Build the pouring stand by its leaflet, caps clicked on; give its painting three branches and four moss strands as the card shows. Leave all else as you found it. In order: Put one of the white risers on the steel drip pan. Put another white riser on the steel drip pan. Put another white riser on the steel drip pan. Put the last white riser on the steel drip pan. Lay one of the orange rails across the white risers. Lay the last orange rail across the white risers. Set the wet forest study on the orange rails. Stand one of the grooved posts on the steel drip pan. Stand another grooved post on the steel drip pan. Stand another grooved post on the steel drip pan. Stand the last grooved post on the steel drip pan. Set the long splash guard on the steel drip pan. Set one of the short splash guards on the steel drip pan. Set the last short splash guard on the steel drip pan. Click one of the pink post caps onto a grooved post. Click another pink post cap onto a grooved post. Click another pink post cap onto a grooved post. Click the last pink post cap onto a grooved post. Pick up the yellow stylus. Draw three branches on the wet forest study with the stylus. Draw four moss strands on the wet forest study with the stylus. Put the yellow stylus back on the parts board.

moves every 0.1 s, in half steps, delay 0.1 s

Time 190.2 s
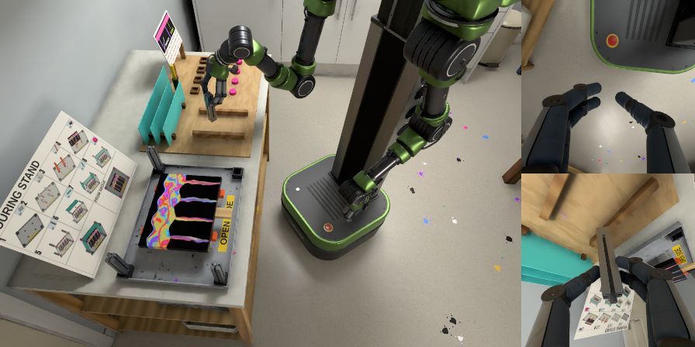C555 R452696463469587461573495432017t500484644i512518646m488518646e532710505 L589806410496600498585505552020t500519645i512482646m488482646e636702441

R549490391499454499500
R549490391499454499500
R549494391500454500500
R549496391500454500500
R550500392497454500500
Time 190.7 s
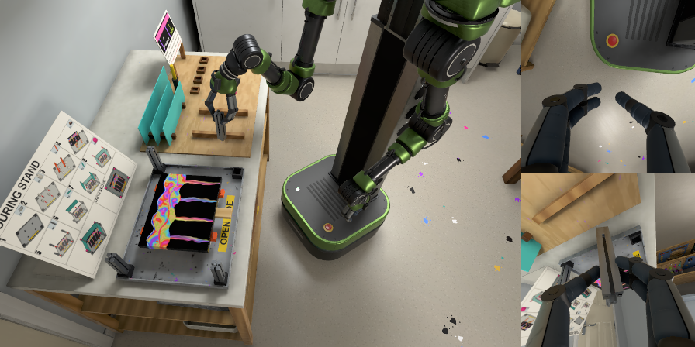C555 R463695439485587453592495461017t500484644i512518646m488518646e530709499 L589806410496600498585504552020t500519645i512482646m488482646e636702441

R548506395499456499500
R543516407499462499500
R534524423499468499500
R523530451497478500500
R513532477
